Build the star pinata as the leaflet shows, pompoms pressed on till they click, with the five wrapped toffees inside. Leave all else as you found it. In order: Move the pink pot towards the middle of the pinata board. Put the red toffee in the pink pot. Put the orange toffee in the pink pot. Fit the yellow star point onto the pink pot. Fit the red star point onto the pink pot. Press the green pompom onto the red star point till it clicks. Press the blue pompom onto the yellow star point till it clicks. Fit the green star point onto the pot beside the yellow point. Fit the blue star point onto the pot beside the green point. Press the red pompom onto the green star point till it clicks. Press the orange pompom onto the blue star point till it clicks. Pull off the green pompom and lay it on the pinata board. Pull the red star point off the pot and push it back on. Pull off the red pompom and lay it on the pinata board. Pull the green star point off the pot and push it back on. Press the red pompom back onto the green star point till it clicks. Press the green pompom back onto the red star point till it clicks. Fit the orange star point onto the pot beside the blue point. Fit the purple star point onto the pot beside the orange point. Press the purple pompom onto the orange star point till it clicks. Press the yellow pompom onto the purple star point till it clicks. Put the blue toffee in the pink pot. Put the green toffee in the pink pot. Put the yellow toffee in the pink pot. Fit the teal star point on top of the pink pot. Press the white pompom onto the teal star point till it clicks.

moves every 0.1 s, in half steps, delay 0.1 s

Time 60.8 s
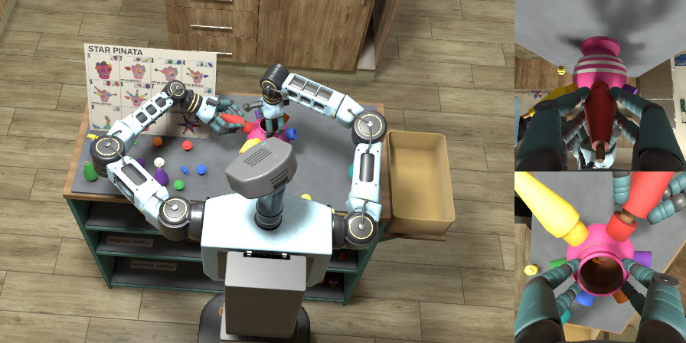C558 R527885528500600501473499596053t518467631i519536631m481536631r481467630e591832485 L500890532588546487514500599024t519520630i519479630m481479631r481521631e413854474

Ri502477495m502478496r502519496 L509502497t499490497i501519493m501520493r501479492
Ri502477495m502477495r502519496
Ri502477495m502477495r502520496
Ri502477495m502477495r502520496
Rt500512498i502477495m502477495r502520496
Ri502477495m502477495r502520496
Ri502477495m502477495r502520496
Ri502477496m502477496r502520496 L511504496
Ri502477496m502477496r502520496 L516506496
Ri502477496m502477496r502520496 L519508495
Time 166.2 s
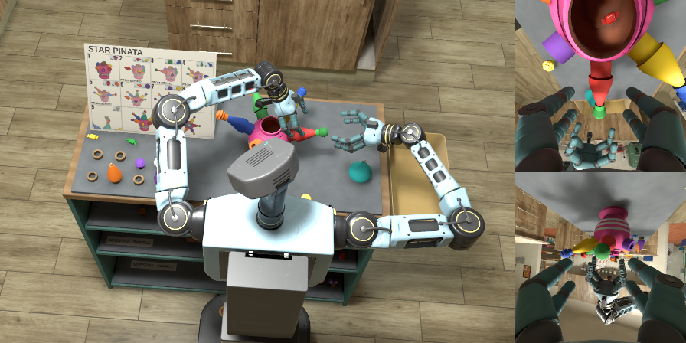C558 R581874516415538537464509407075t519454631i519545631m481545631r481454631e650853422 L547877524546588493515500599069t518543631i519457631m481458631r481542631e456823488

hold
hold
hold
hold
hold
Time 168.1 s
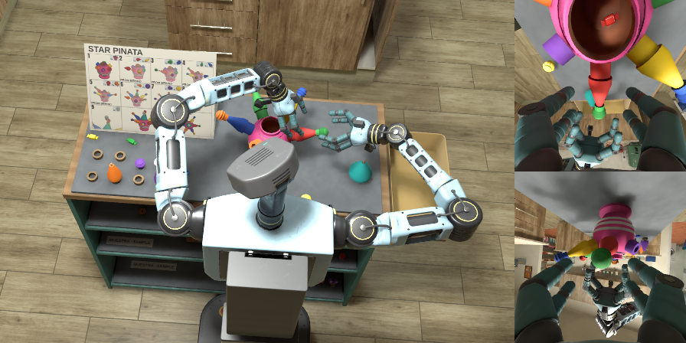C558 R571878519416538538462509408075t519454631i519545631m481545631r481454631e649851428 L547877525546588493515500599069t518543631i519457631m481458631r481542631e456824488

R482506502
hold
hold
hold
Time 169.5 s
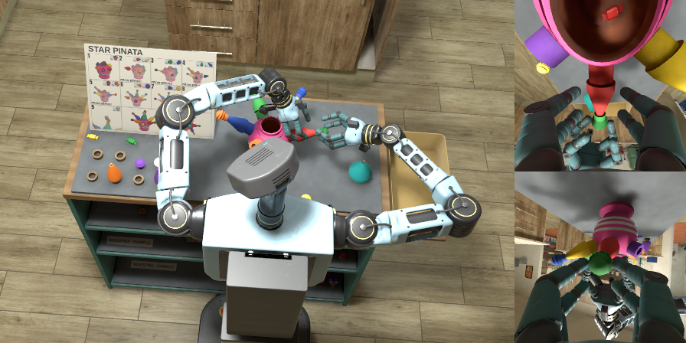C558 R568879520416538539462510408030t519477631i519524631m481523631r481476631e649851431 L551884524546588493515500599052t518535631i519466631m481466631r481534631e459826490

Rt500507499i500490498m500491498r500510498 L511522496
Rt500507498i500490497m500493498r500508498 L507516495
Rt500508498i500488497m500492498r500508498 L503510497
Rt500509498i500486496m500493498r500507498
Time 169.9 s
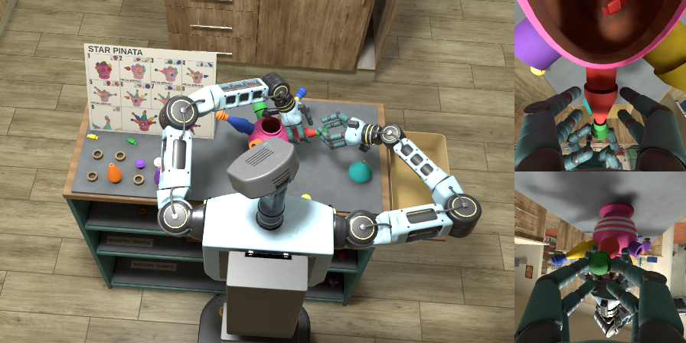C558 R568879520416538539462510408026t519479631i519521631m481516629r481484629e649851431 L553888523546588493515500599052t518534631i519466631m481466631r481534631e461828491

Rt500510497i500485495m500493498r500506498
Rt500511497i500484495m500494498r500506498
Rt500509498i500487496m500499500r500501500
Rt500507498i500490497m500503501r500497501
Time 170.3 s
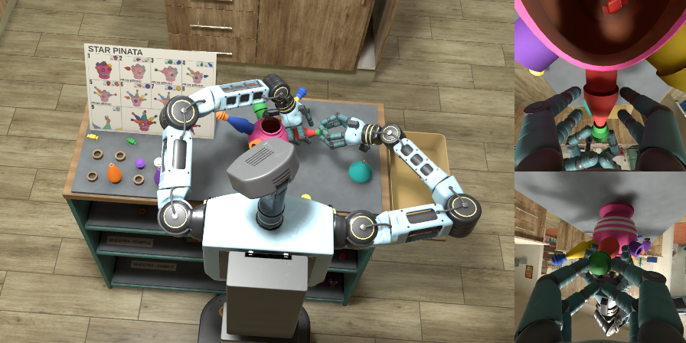C558 R568879520416538539462510408025t519480631i519521631m481508627r481492627e649851431 L554889523546588493515500599052t518534631i519466631m481466631r481534631e461828491

Rt500505499i500492498m500506502r500494502
Rt500504500i500494499m500507503r500493503
Rt500503499i500495499m500507502r500493502
R495496498499500498500t500503499i500496499
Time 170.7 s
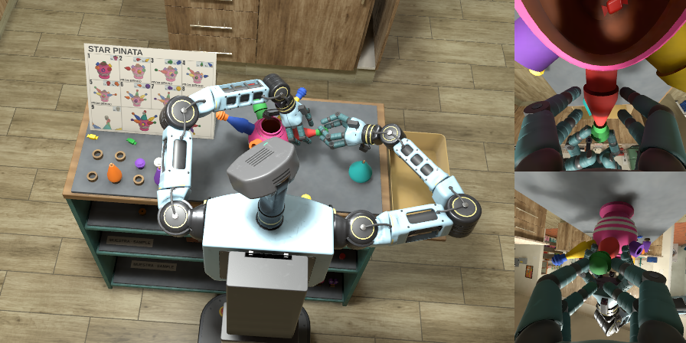C558 R569879520416538539462510408026t519479631i519521631m481513629r481487629e649851431 L554889523546588493515500599052t518534631i519466631m481466631r481534631e461828491

R493494498499500496500t500502499i500496499m500504501r500496501
R491492499499498492500
R490490502498498488500t500505499i500492498m500498500r500502500
R490490502498498488500t500507498i500490497m500495498r500505498
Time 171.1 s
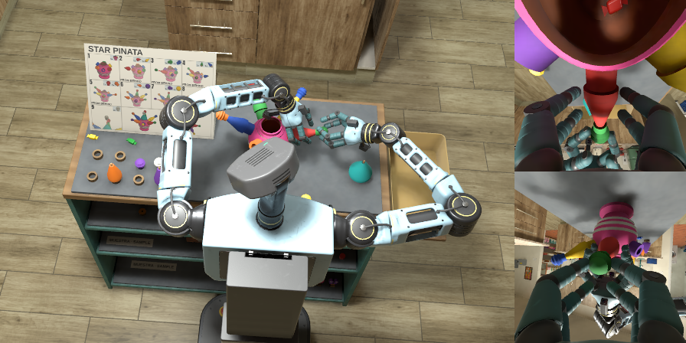C558 R568879520417541538462510408026t519479631i519522631m481517630r481482630e649850431 L554889523546588493515500599052t518534631i519466631m481466631r481534631e461828491

R492492501497498491500
Rm500497499r500503499
R497496499t500505499i500492498m500500501r500500501
Rm500501501r500499501
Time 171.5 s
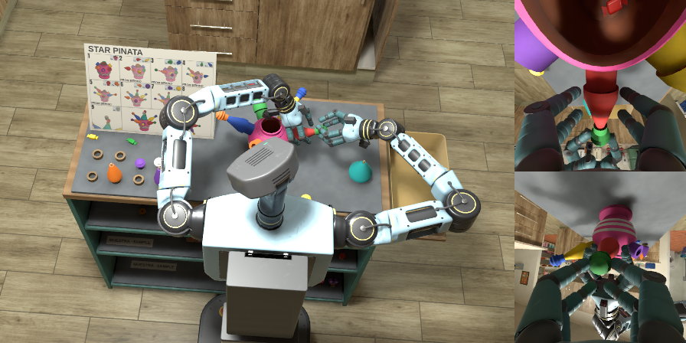C558 R567878521419545537464510407025t519480631i519521631m481513628r481487629e648849433 L554889523546588493515500599052t518534631i519466631m481466631r481534631e461828491

Rt500504499i500493498m500502501r500498501
R497498497i500494498m500502500r500498500
Rt500503500i500495499m500503501r500497501
Rt500507498i500489497m500497499r500503499 Lt500488500i500512500m500512500r500488500
Rt500513495i500479492m500487494r500513494 L499500498
Rt500519492i500471487m500479489r500521489 Lt500487500i500512500m500512500r500488500
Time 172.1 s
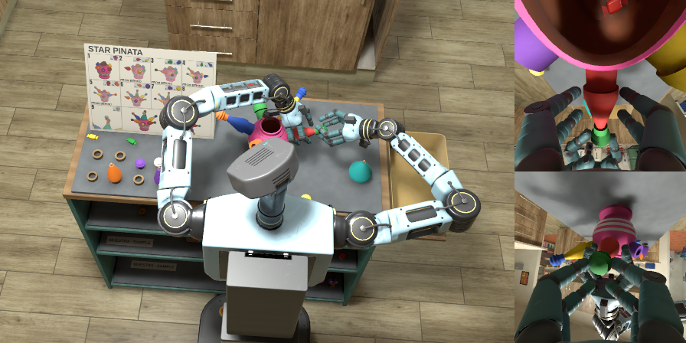C558 R567878521419545537464510407026t519480631i519521631m481515630r481485630e648848433 L554889523546588493515500599048t518532631i519468631m481468631r481532631e461828491

Rm500482491r500518491 Lt500501500i500500499m500512500r500487500
Rt500518493i500470486m500488494r500512494 Lt500494498i500509498m500505499r500495499
Ri500471487m500489495 Lt500487496i500520494m500513495r500487495
Lt500479493i500530490m500521490r500479490
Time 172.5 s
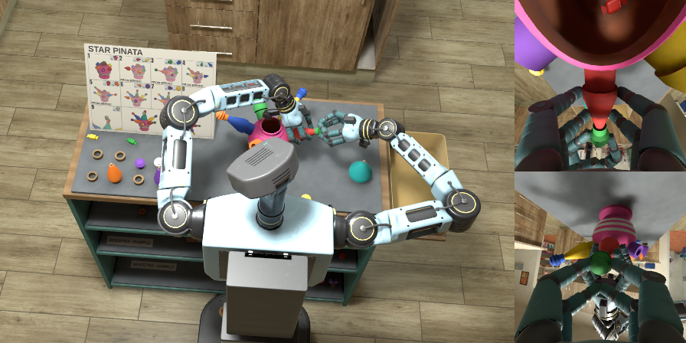C558 R567878521419545537464510407023t519481630i519521631m481505625r481494626e648848433 L554889523546588493515500599042t518529632i519471632m481480632r481519632e462828491

Lt500479492i500531488m500523489r500478489
Lt500479493m500521490
Lt500486496i500523493m500513495r500487495
R499498498 L495500498i500522493r500488495
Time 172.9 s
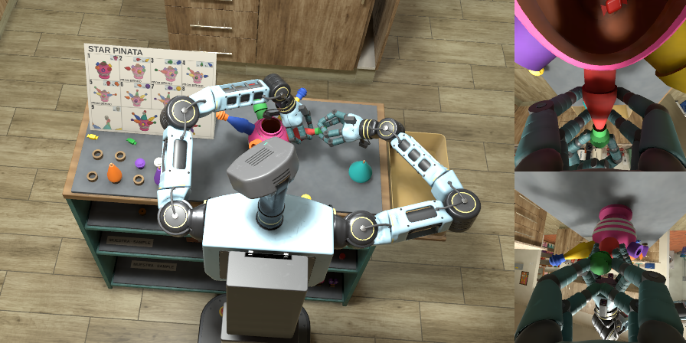C558 R567878521419545537464510407023t519481630i519521631m481505626r481494626e648848433 L554889523546588493515500599038t518526631i519472631m481482630r481517630e462828491

R503496497 L493502498i500523493
R508494497 L491502499
R509492497 L487504500t500484496i500525492m500516494r500485494
R511492496 L485504499t500482495i500528490m500519492r500482492
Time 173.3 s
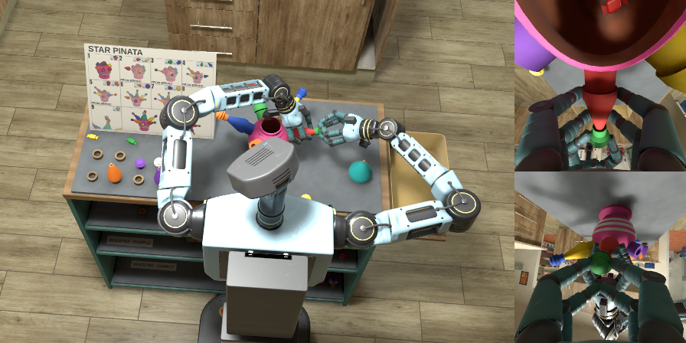C558 R567877521419545536464510407023t519482630i519521631m481505626r481494626e648849433 L554889523547588493515500599038t518527631i519472631m481481630r481518630e461829491

R514490497 L483506500t500480494i500531489m500522491r500480491
R514490497501502497500 L484508502
Li500530489m500522490r500479491
L491506499
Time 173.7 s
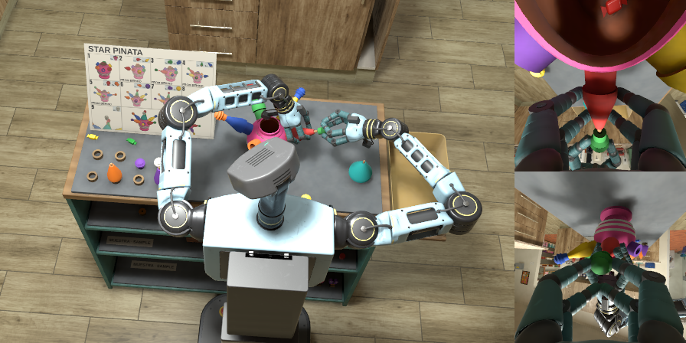C558 R570876520419545537464510407023t519482630i519521631m481505626r481494626e649849432 L553889523547588493515500599038t518526631i519472631m481482630r481517630e460828491

hold
hold
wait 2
R505494496t500509497i500488496m500494497r500506497
R515490495t500499500i500499500m500499500r500499500
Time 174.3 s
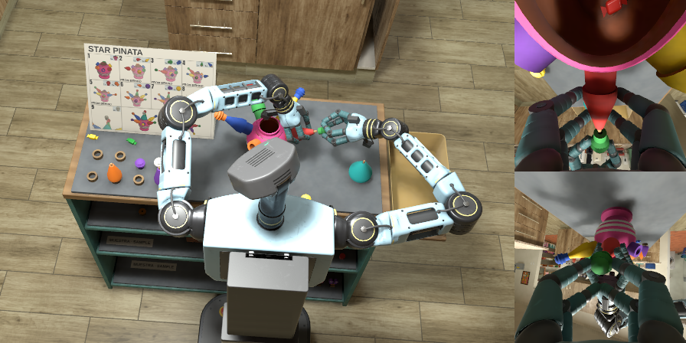C558 R570876520419546537463511408023t519482630i519521631m481505626r481494626e649849432 L552889523546588493515500599038t518526631i519472631m481482630r481517630e460829491

R531480493t500501500i500499500m500499500r500501500
R542474493500498500500t500501500m500499500r500501500
R540474494i500498500
R530480495m500499499r500502499
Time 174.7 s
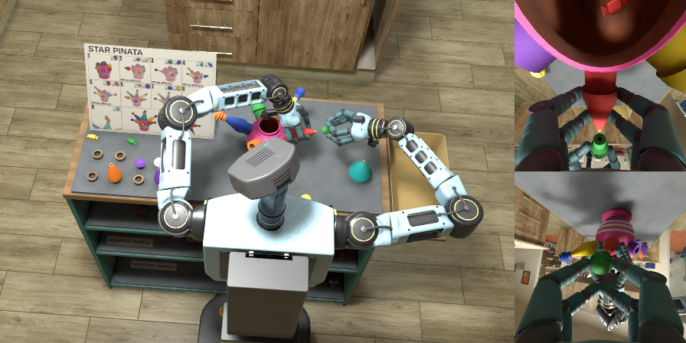C558 R574874519419545537464511408026t519481631i519524632m481506627r481492627e649850429 L552889523547588493515500599038t518526631i519472631m481482630r481517630e460829491

R516488496i500497499
hold
Rt500502499i500496499
Rt500503499i500495499
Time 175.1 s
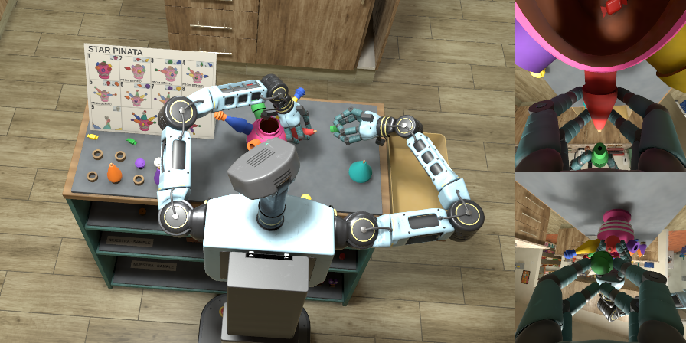C558 R579872519419545537464511407026t519481631i519524632m481507626r481493627e649850427 L552889523546588493515500599038t518526631i519472631m481482630r481517630e460829491

hold
hold
R496492501t500503499i500494498 Lt500490498i500516496m500511496r500489496
R500486506499500498500 L494508500t500499500i500499500m500499500r500500501
R504494516497502492500t500504499i500493498 Lt500502500i500498500m500498500r500502500
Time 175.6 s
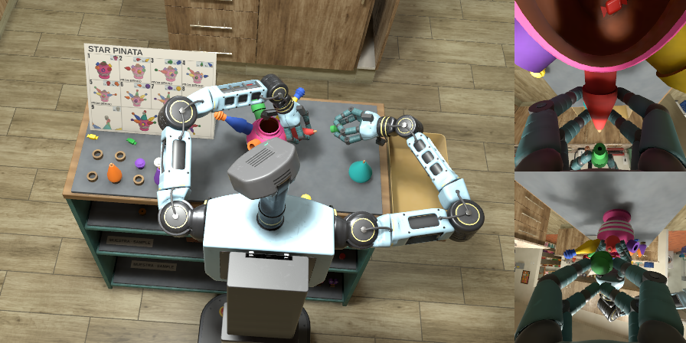C558 R579871519419545537464511407026t519481630i519524632m481507626r481493627e649850427 L552889523546588493515500599038t518527631i519472631m481481630r481517630e460829491

R509508524496502484500 L494506500t500504500i500496500m500496500r500504500
R512526534493504475500i500493499e491472535 L491494499t500510500i500491500m500486500r500516500
R513540536491504465500e489470546 L487480498t500523499i500477499m500470499r500532499
R516550539491506457500i500492498e485464552 L478458499t501519500i500480500m500471500r500528500
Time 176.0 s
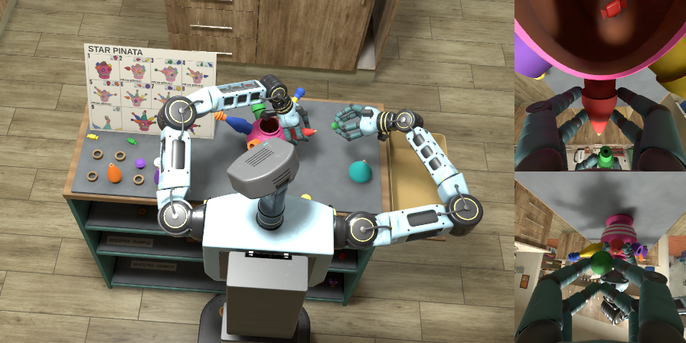C558 R580872523422552536464511407026t519481630i519523632m481507626r481493627e649848431 L552890524546588493515500599047t518531631i519468631m481475631r481523630e460829491

R516556537489506453500t500505498e481464558 L467438502501500502500t501512500i500488500m500482500r500518500
R516558537489508451500i500491498 L456428503502496512500
R514560538489508451500 L449430506503492525500m500499500
R514562538489510451500t500505499i500491498 L444438505504488535500
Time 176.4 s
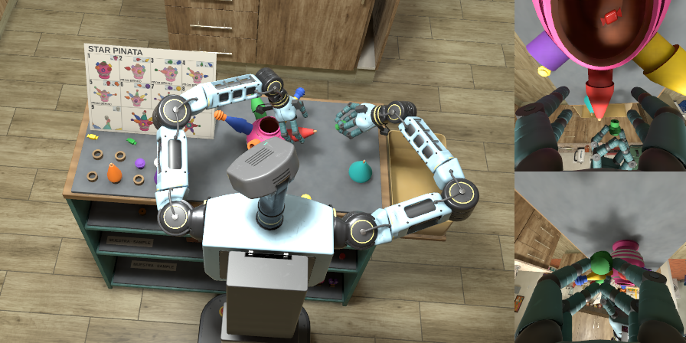C558 R583882529438571534465514407025t519482630i519523632m481507626r481493627e646842439 L547882524545589493515500599084t519550631i519450631m481450631r481549631e456825489

R513562536489508451500 L443446506504486541500
R513562536489510451500t500506499i500490498 L438454505503484544500
R511564536489510451500 L434460507501484544500
R510566533489510451500i500490497e448480574 L436472506500484540500
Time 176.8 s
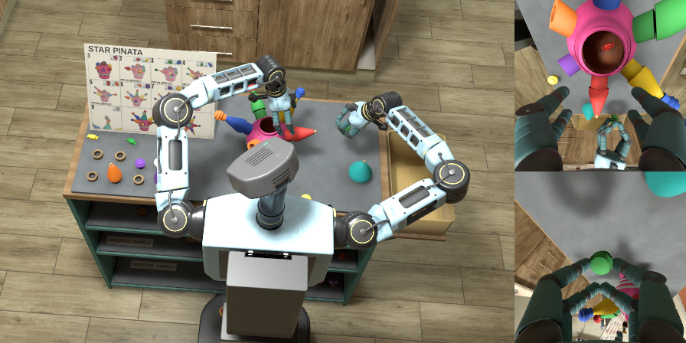C558 R586893536462587531465517408025t519482630i519523632m481507626r481493627e641837450 L538873526526596498507500600084t519550631i519450631m481450631r481549631e459817485

R507564531489510453500i500489497e444488574 L443484506500488536500
R508560527491508457500t500506498 L455504504500490530500
R506556523492508460500i500489497 L467522503501494521500
R505554519492508467500t500507498i500488497e452512556 L481530501500496513500
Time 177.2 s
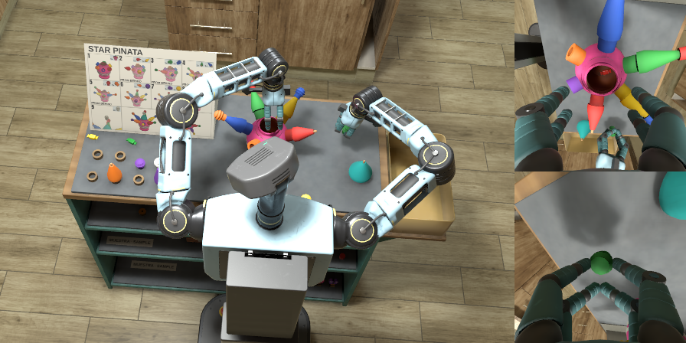C558 R589904541488596526465520409025t519482631i519523632m481507626r481493627e632834462 L528870527506600500499500600084t519550631i519450631m481450631r481549631e462813483

R503554514494506472500e458520549 L489530498
R502552510495506481500i500488496e471526536 L495520498
R499546504e479520525
R500534500t500507497i500487496
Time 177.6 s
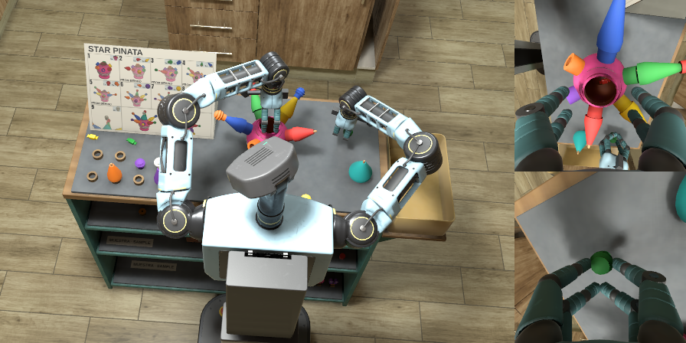C558 R590913545505598521465522409025t519482631i519523632m481507626r481493627e625836470 L525874528500600500498500600084t519550631i519450631m481450631r481549631e463814483

R499522498
hold
Rt500508497i500487496
Rt500508498
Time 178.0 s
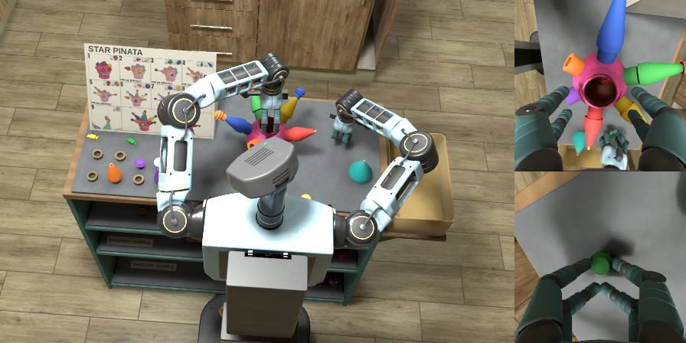C558 R591918545507598521464522409024t519482630i519523632m481507626r481493627e624838471 L526875527500600500498500600084t519550631i519450631m481450631r481549631e463814483

hold
Ri500486496
hold
Rt500494499i500499497m500517502r500484502 L499504498
Rt500489500i500503498m500522504r500479504 L499510498
Rt500487500i500505498m500521504r500479504 L501522497
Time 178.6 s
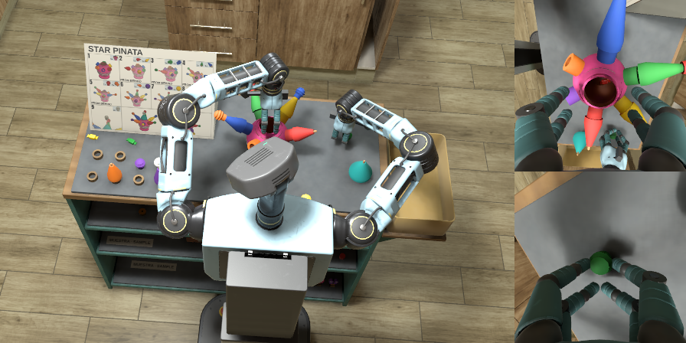C558 R591918545507598521464522409027t519479630i519522631m481513628r481487628e624838471 L526875527500600500498500600084t519550631i519450631m481450631r481549631e463814483

Rt500489501i500508500m500514503r500486503 L501534497
R497496497t500495501i500507501m500508501r500492501 L499542498
Ri500506501 L499540496
R499492496i500504501 L499532496
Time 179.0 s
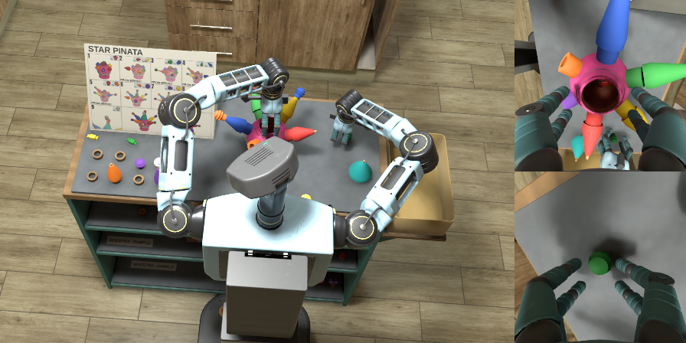C558 R591918545507598521464522409046t519467631i519529630m481530631r481470631e624838471 L526881528500600500498500600084t519550631i519450631m481450631r481549631e463815484

R498484494r500498500 L497522497
R496466489501498502500m500501500r500499500 L497514499
R494444483502496506500
R492432477504492516500
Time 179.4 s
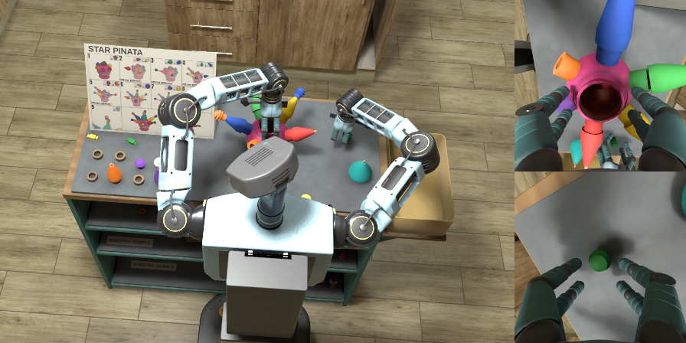C558 R590915544506597521465522409048t519467631i519532631m481532631r481468631e625837470 L526885528500600500498500600084t519550631i519450631m481450631r481549631e463817485

R490434474503490526500
R489442470503486537500
R488448468504484541500
R487450469505484543500
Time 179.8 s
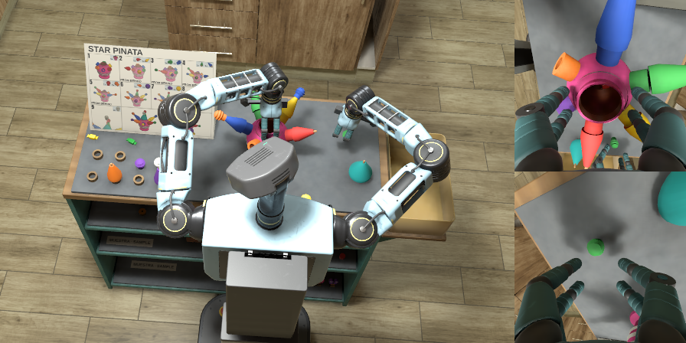C558 R589904540490597523467519407048t519467631i519532631m481532631r481468631e631835463 L526885527500600500498500600084t519550631i519450631m481450631r481549631e463817485

R486450467503484544500
R485452465504484545500
R483454464504484545500
R483456464504486545500
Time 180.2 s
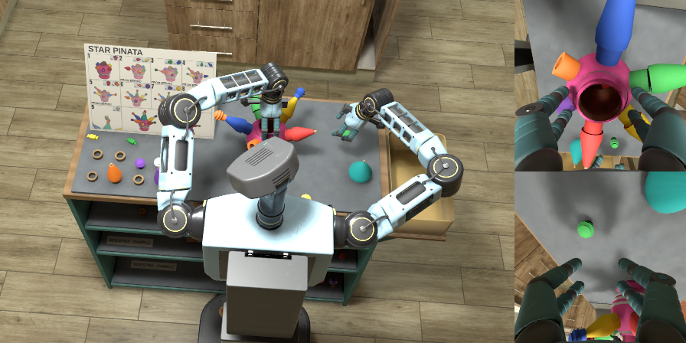C558 R586896535465590524472514405048t519467631i519532631m481532631r481468631e639839454 L526885528500600500498500600084t519550631i519450631m481450631r481549631e463817485

R483456464502486546500
R482456462500486547500
R480458463499488545500
R476458464499488545500
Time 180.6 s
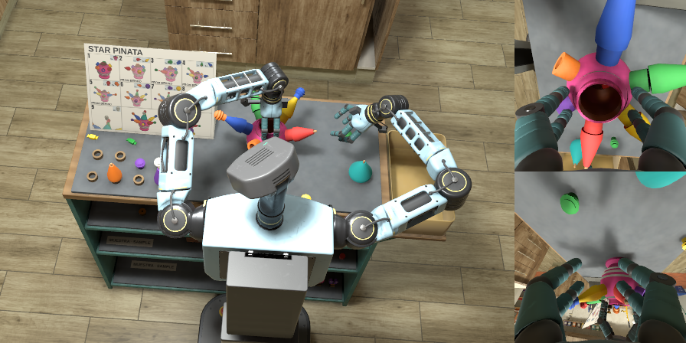C558 R583889529441578521476509403048t519467631i519532631m481532631r481468631e644844447 L526885528500600500498500600084t519550631i519450631m481450631r481549631e463817485

R474460463499488545500
R471462466499490545500
R469468467501490542500
R463478473500492536500
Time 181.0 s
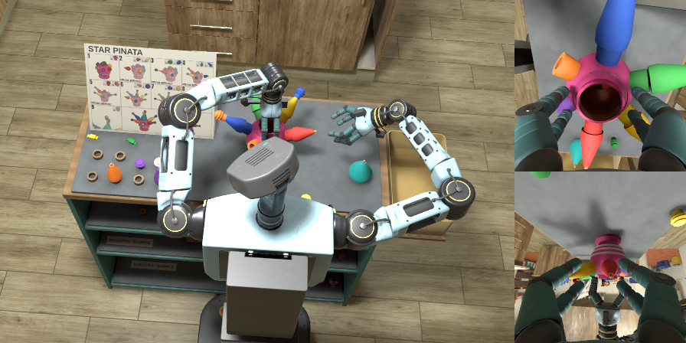C558 R578882523422560517481503402048t519467631i519532631m481532631r481468631e646847442 L526885528500600500498500600084t519550631i519450631m481450631r481549631e463817485

R455490480499494528500
R454500489498496518500
R460508495e495498515
R471508498e495494515
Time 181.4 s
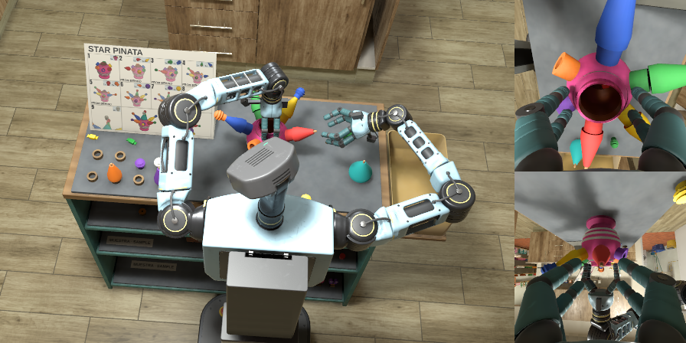C558 R572880520414548514484500401048t519467631i519532631m481532631r481468631e646849441 L526885528500600500498500600084t519550631i519450631m481450631r481549631e463817485

hold
hold
hold
hold
R487504500 Lt500488500i500511500m500513500r500488500
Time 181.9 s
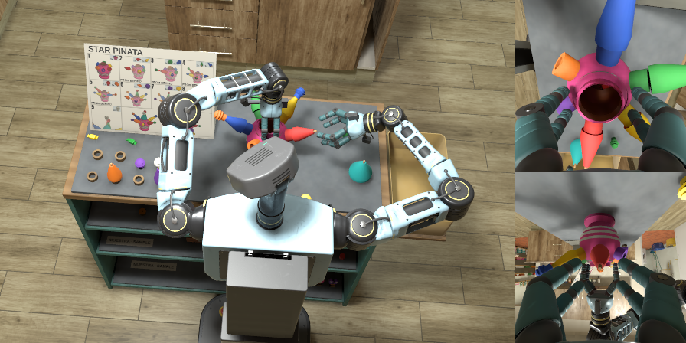C558 R569881520413547514484500401048t519467631i519532631m481532631r481468631e646849442 L526885528500600500498500600084t519550631i519450631m481450631r481549631e463817485

R475512503 L497500499r500487500
R453524504 Lt500488500i500511500m500512500r500488500
R437532508 Lt500490500i500511500m500510500r500490500
R429536509502500499500 Lt500495500i500504500m500505500r500495500
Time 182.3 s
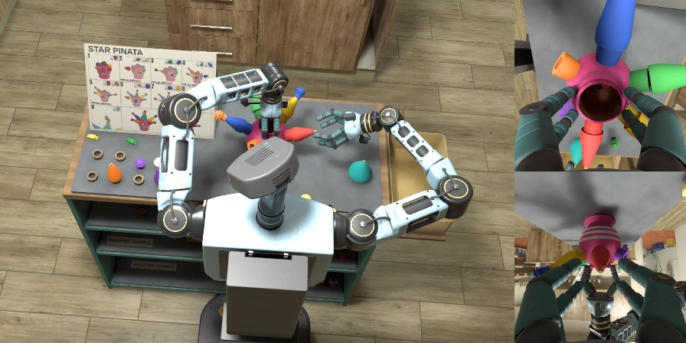C558 R566883521413547514484499401048t519467631i519532631m481532631r481468631e645849444 L526885528500600500498500600063t519539631i519459631m481461631r481539631e463817485

R429536509 L497500497t500501500i500505500m500499500r500501500
R438530505 Lt500496499i500507499m500508499r500493499
R450526503 Lt500490499i500515498m500516498r500485498
R465518502 L497504497t500485497i500520496m500523496r500477496
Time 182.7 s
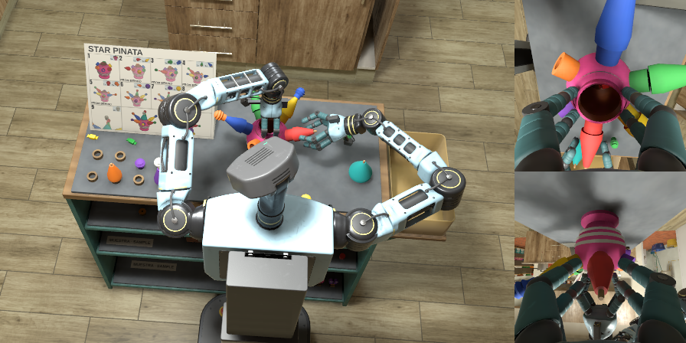C558 R554889523413547514485500401048t519467631i519532631m481532631r481468631e642850451 L526885528500600500498500600057t519537631i519463631m481462631r481537631e463817485

R475512501 L499508496
L499512496r500479496
L499514496
hold
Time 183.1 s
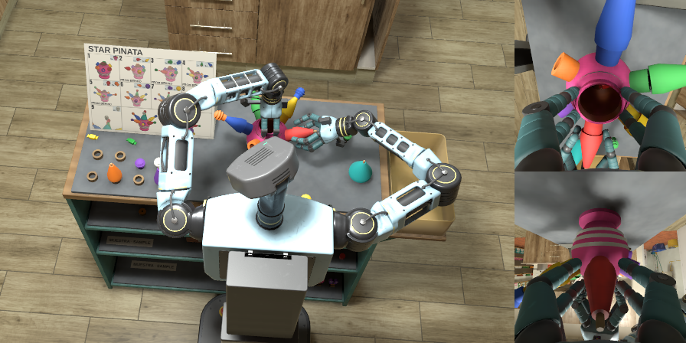C558 R550892523413547514484500401048t519467631i519532631m481532631r481468631e641850454 L526885528500600500498500600054t519535630i519465631m481464631r481535631e463817485

L497514499
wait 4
R498500501
R499500503 L497514499501498502500
hold
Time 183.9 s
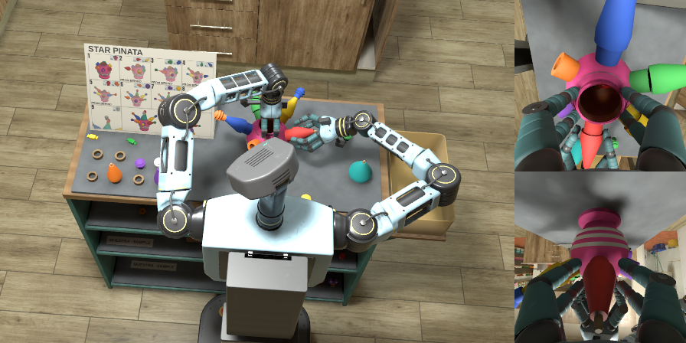C558 R550892523413547514484500401048t519467631i519532631m481532631r481468631e640850454 L526885528501600500498500600054t519535630i519465631m481464631r481535631e463817486

hold
hold
R497500499t500506500i500494500m500494500r500506500
R496500499t500512500i500488500m500488500r500512500
Rt500512500i500488500r500512500
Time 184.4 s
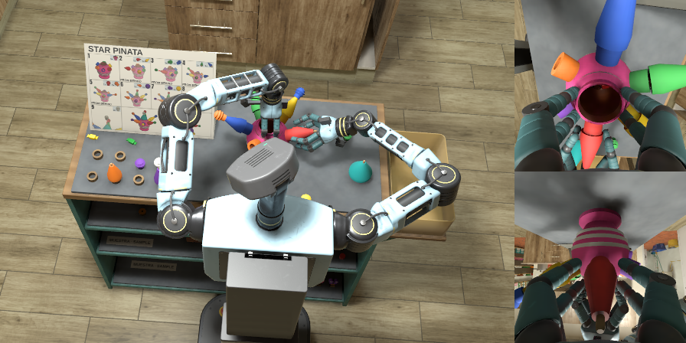C558 R550892524413547514484500401047t519468631i519531631m481531631r481469631e640850454 L526885528500600500498500600054t519535630i519465631m481464631r481535631e463817486

Rt500512500i500488500m500488500r500512500
Rt500501499i500498499m500497499r500503499
Rt500504498i500493497m500492497r500508497
Rt499507497i500487495m500486495r500514495
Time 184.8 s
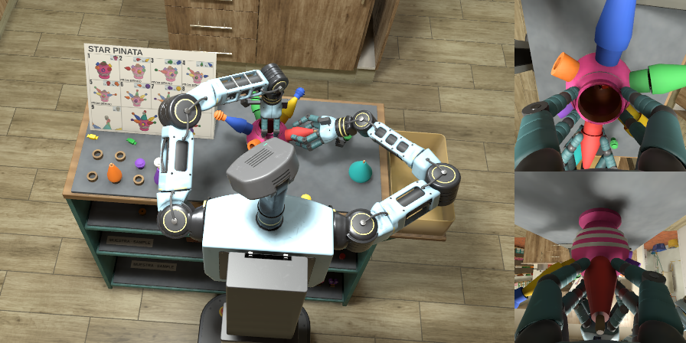C558 R550892524413547514484500401027t519479632i519522632m481523632r481477632e640850455 L526885528500600500498500600054t519535630i519465631m481464631r481535631e463817486

Rt499509497i500486495m500485495r500515495
Rr500515495
Rt500508497m500485495
R502498499i500487496r500515495
R506496498t500508497m500484494
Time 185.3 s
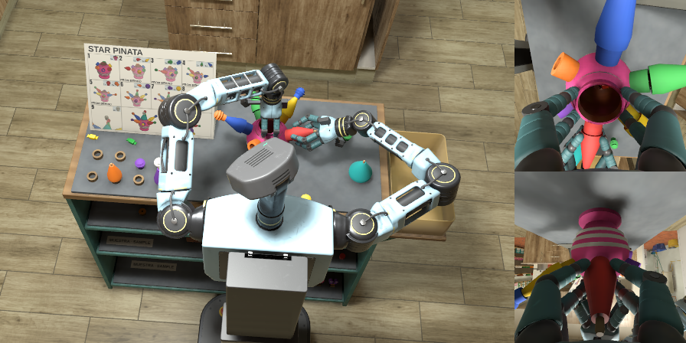C558 R549892524413547514484500401025t519479630i519521630m481522631r481478631e640850455 L526885528500600500498500600054t519535630i519465631m481464631r481535631e463817486

R510494498i500486495r500516494
R514492497t500510497i500484494m500482493r500518493
R516490496i500483494m500481493r500519493
R518488496
